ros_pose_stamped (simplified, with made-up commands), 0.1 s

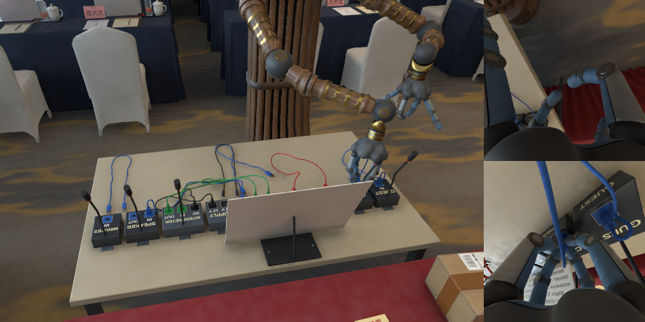R 802 52 66, 19 -24 -95, 98 6 18, 5, tips 0 -13 177, 15 0 177, 0 12 177, -14 0 177. L 533 381 163, 0 0 -100, -50 87 0, 24, tips 0 22 162, 143 0 160, 0 -22 162, -144 0 160. Base. Camera 1772 -589 965, -79 15 -60, 19 98 0
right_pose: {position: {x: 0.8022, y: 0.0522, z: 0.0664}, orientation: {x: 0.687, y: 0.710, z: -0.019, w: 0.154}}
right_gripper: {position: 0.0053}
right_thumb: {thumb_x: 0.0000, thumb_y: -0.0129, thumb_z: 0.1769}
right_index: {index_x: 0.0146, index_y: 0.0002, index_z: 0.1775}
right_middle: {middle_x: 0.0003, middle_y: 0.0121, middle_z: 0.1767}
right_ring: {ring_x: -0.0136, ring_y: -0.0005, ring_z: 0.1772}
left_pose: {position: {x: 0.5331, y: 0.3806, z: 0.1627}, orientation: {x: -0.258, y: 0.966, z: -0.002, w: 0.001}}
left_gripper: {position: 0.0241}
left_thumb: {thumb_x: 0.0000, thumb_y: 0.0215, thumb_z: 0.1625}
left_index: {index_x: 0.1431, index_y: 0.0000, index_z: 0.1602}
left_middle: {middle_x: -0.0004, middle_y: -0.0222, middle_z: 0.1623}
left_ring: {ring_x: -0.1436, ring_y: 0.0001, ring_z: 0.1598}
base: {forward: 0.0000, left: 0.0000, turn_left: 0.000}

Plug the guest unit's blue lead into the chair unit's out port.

right_pose: {position: {x: 0.8032, y: 0.0509, z: 0.0513}, orientation: {x: 0.687, y: 0.710, z: -0.019, w: 0.153}}
right_gripper: {position: 0.0000}
right_thumb: {thumb_x: 0.0000, thumb_y: 0.0121, thumb_z: 0.1591}
right_index: {index_x: -0.0242, index_y: 0.0000, index_z: 0.1468}
right_middle: {middle_x: -0.0004, middle_y: -0.0243, middle_z: 0.1475}
right_ring: {ring_x: 0.0242, ring_y: -0.0003, ring_z: 0.1474}
left_pose: {position: {x: 0.5340, y: 0.3808, z: 0.1624}, orientation: {x: -0.258, y: 0.966, z: -0.002, w: 0.000}}
left_gripper: {position: 0.0243}
left_thumb: {thumb_x: 0.0000, thumb_y: 0.0210, thumb_z: 0.1620}
left_index: {index_x: 0.1471, index_y: 0.0000, index_z: 0.1562}
left_middle: {middle_x: -0.0004, middle_y: -0.0221, middle_z: 0.1623}
left_ring: {ring_x: -0.1465, ring_y: 0.0001, ring_z: 0.1570}
